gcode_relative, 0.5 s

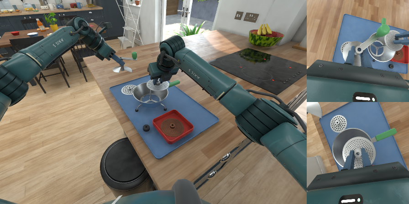R 620 99 159, 42 27 -87, 55 -84 1, 21. L 676 290 208, 44 -47 -77, -73 -69 0, 18. Base. Head 11 41. Camera 112 17 486, 74 15 -66, 20 -98 0

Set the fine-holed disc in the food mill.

T1 G91 G1 X3.1 Y28.5 Z-4.0 A-0.2 B0.2 C0.6 S10.2
T2 G91 G1 X0.0 Y0.0 Z0.0 A0.0 B0.0 C0.0 S7.6
